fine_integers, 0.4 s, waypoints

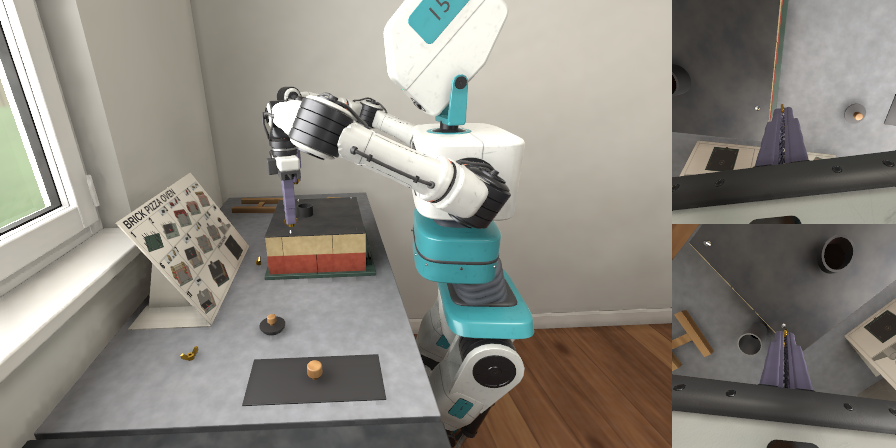R 519 -263 212, -1 0 -100, 66 75 0, 3. L 457 54 189, 0 1 -100, -42 91 1, 3. Base. Camera 211 901 521, 14 -92 -37, -99 -14 -3
51884,-26255,21239,-11002,-29376,25,299,45681,5374,18863,6676,-30664,-105,299,0,0,0

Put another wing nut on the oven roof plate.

51628,-26316,20659,-9350,-29958,24,19,47272,1046,20593,11813,-29109,35,2,-3,-2,0
